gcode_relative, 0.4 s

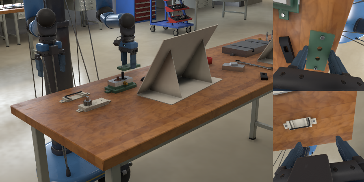R 400 -337 131, 0 0 -100, 0 -100 0, 94. L 387 110 60, 0 0 -100, -100 2 0, 56. Base. Camera 1734 -1095 571, -69 64 -34, 69 73 -3

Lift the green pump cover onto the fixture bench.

T2 G91 G1 X0.0 Y0.1 Z-36.5 A0.0 B0.0 C0.0 S45.8
